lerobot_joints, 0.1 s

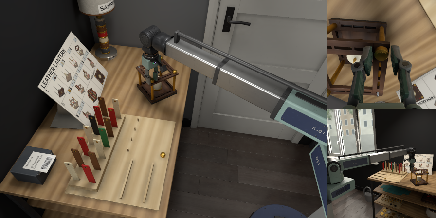R joints 28 92 204 204 0 -92 -167, 815 -405 159, 0 0 -100, 65 76 0, 31. Torso joints 626. Base. Camera 604 458 917, 12 -66 -74, -98 -19 1
{"j1.pos": 27.9, "j2.pos": 92.0, "j3.pos": 203.5, "j4.pos": 203.5, "j5.pos": 0.0, "j6.pos": -92.2, "j7.pos": -167.3, "grip.pos": 32, "t1.pos": 626.3, "forward.pos": 0.0, "left.pos": 0.0, "turn_left.pos": 0.0}

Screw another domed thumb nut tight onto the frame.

{"j1.pos": 27.9, "j2.pos": 92.0, "j3.pos": 203.5, "j4.pos": 203.5, "j5.pos": 0.0, "j6.pos": -92.2, "j7.pos": -167.2, "grip.pos": 12, "t1.pos": 626.3, "forward.pos": 0.0, "left.pos": 0.0, "turn_left.pos": 0.0}
